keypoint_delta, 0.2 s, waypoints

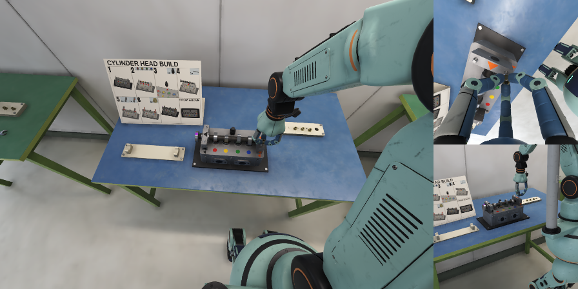R 174 555 330, 0 100 -1, -14 -1 -99, 8, tips 0 -11 146, 11 7 146, -11 6 146. Base. Camera 736, 0 87 49, 100 0 0

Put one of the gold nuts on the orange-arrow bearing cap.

R499513500500500492502500508t500509496i489493494m511494494 B500500500
